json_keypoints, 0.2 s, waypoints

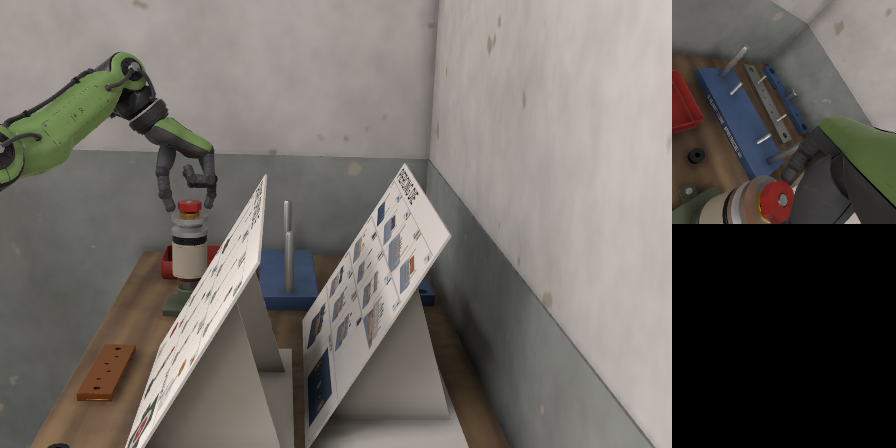R 477 -378 181, -12 -21 -97, 88 -47 -1, 31, tips 15 15 125, 15 77 125, 6 44 74, -10 40 66. Base. Camera -557 -1371 518, 80 55 -25, 57 -82 3
{"arm": {"points": [490.9, -352.5, 297.6, 454.4, -365.6, 181.3, 499.1, -389.5, 181.0], "thumb": [15.3, 14.6, 124.6], "index": [15.3, 77.0, 125.4], "middle": [6.1, 43.7, 73.6], "ring": [-10.0, 40.3, 66.3]}, "base": [0.0, 0.0, 0.000]}

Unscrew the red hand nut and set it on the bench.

{"arm": {"points": [490.9, -352.3, 297.9, 466.3, -371.8, 181.5, 487.1, -382.9, 181.4], "thumb": [16.3, 28.0, 122.0], "index": [16.9, 64.5, 122.3], "middle": [6.1, 43.7, 72.1], "ring": [-10.1, 40.4, 63.8]}}
